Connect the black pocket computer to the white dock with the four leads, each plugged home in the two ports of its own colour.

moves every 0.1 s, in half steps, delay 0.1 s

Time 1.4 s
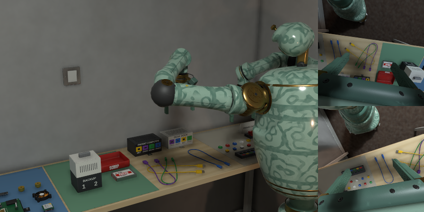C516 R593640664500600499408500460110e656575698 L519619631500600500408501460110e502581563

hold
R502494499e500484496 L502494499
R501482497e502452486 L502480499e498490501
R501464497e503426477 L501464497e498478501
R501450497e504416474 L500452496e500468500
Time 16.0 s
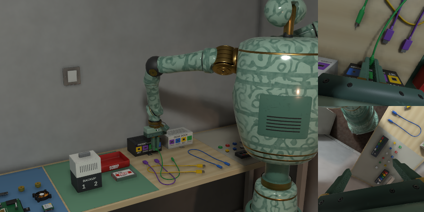C516 R632616703500600499404500527110e696536681 L491696711499600502412500453010e494578673

hold
L499498503
L496498506
L495496509
L496498511
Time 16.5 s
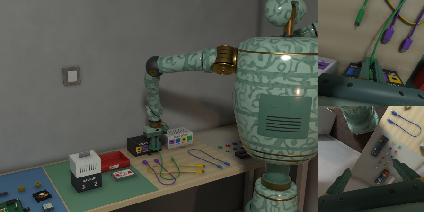C516 R632616703500600499404500527110e696536681 L490695712499600502412500453010e494579673

L496498511
L496500511
L493498510501498502500
L494498511
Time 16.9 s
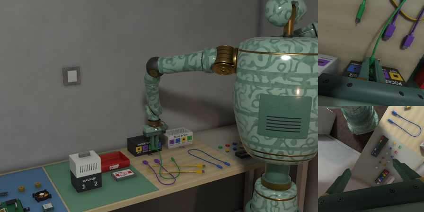C516 R632616703500600499404500527110e696536681 L490695713499600502412500453010e495579674

L495498513
L493498514e506500513
L493498514
L492498517
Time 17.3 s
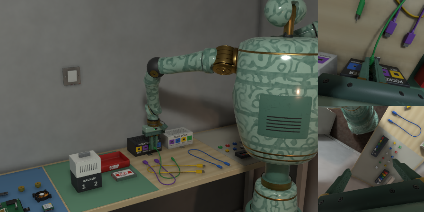C516 R632616703500600500404500527110e696536681 L488695715498600501412499452010e496580675

L491498519
L490498522503500501500
hold
hold
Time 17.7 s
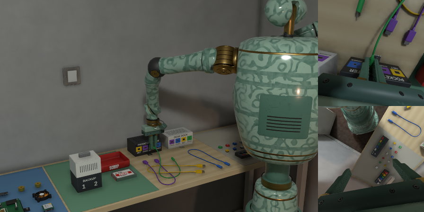C516 R632616703500600500404500527110e696536681 L488695716499600500412499452010e496581677

L494498511
L497498508
L499498503
L502498499
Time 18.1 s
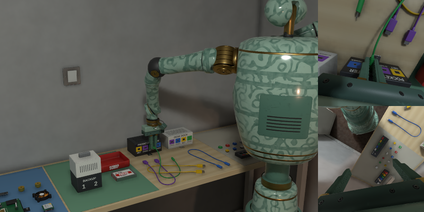C516 R632616703500600500404500527110e696536681 L488695716499600500412499452010e496580677

hold
hold
hold
L502496499500500500510
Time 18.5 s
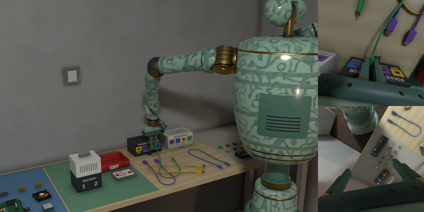C516 R632616703500600499404500527110e696536681 L488696716498600502412499452010e496580676

hold
hold
hold
L501492497
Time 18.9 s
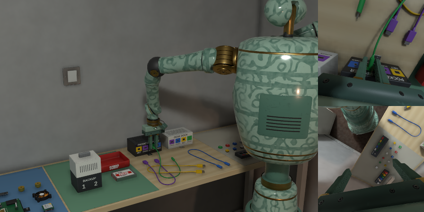C516 R632616703500600499404500527110e696536681 L488695716498600502412499452020e496580676

L502476495
L497458479500502500513
L487448453500506500500
L479460428499510498500
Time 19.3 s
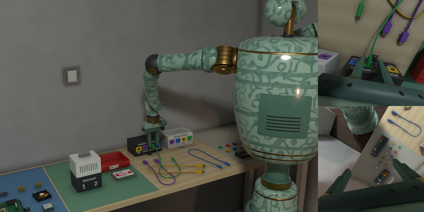C516 R632616703500600499404500527110e696536681 L487689713498600502412499453033e494576672

L471486412498514496500
L467504412498514496500
L471508425499510498500
L478508442497508499500
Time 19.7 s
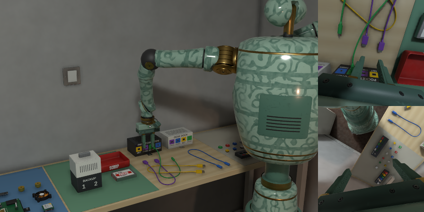C516 R632616703500600499404500527110e696536681 L482686698500600501408500461033e490569661

L485506461
L489502476
hold
hold
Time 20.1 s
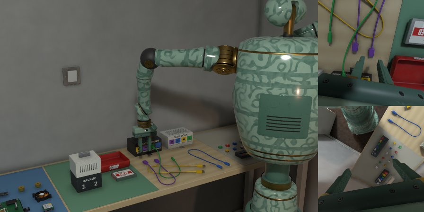C516 R632616703500600499404500527110e696536681 L478687688500600500407500464033e489567659

hold
L516510497500500500496
L531522497
L538532502
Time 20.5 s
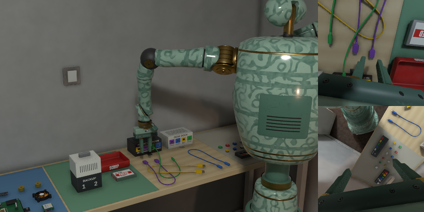C516 R632616703500600499404500527110e696536681 L479688688500600500407500464029e489568659

L539540509
L534540511
L524536509
L521524508
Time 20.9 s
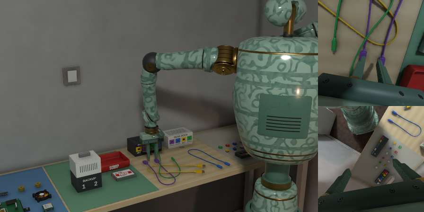C516 R632616703500600499404500527110e696536681 L487696689500600500407500464029e491573665

L521512508
L519504507
L515504504
L510508502
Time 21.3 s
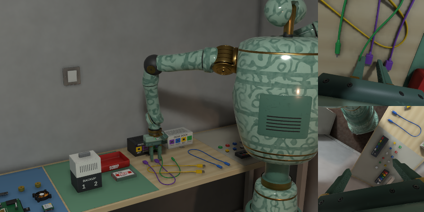C516 R632616703500600499404500527110e696536681 L492700691500600500407500464029e492576668

L503512501
L499514498
L499514498
L500512500
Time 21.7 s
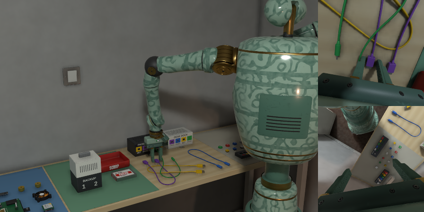C516 R632616703500600499404500527110e696536681 L492702692500600500407500464029e493578670

L500508500
L500504500
hold
hold
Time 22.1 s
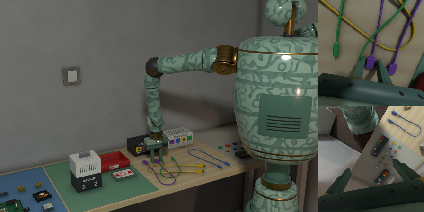C516 R632616703500600500404500527110e696536681 L492704692500600500407500464029e494580671

L500504500500502500471
hold
hold
hold
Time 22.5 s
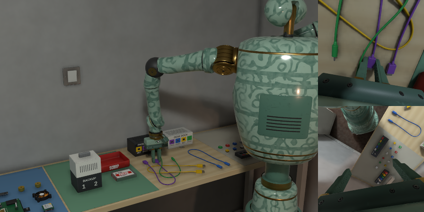C516 R632616703500600499404500527110e696536681 L492704691499600500406500465018e494580671

L503500501
L502482505
L497460512502498499500
L484442532503490501500
L470440551503484501500
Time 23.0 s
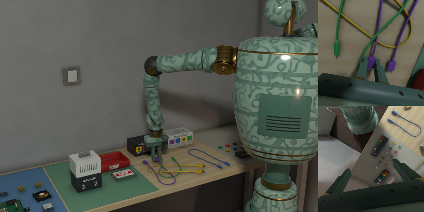C516 R632616703500600499404500527110e696536681 L492700693500600500407500464018e493577669

L459464560503484501500
L458494557503486503500
L469514543
L483518525501496502500
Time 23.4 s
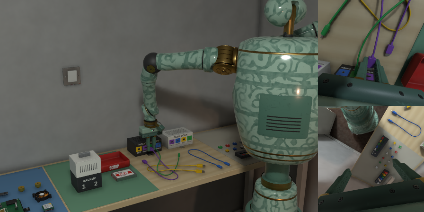C516 R632616703500600499404500527110e696536681 L484693704499600502411500454018e492574668

L492512510
hold
L500500500
hold
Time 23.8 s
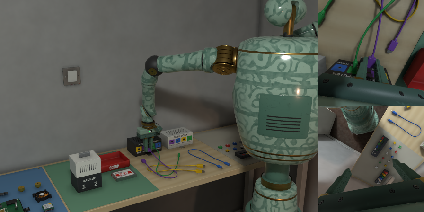C516 R632616703500600499404500527110e696536681 L482695708498600503412499452018e494578672

hold
L497498503
L495498509
L495498509
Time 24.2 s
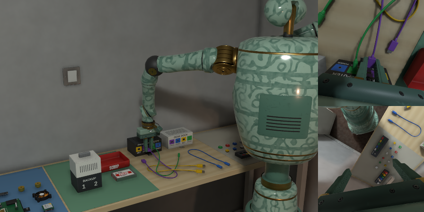C516 R632616703500600499404500527110e696536681 L482695708498600503412499452018e494578672

L495500509
L495500509
L495500509
L493498510
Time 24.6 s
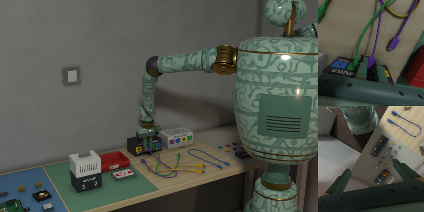C516 R632616703500600499404500527110e696536681 L481695710498600503412500452018e494579673

L492498512
L491498515503500501500
L490500518506500504500
L488500521509500505500
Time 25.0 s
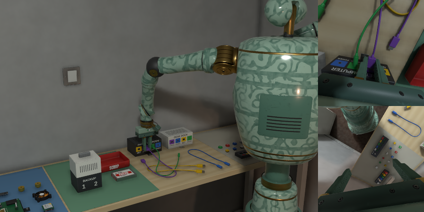C516 R632616703500600500404500527110e696536681 L480695711499600502412499453018e495580674

L488500523
L492498517502498499500
L494498516499498498500
L494498516499500498500
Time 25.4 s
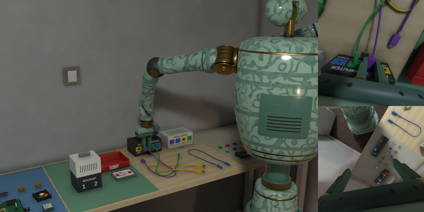C516 R632616703500600500404500527110e696536681 L479695712498600502412499453018e495580674

L495498513
L495498509
L498500505503500503500
L501500502503500503500
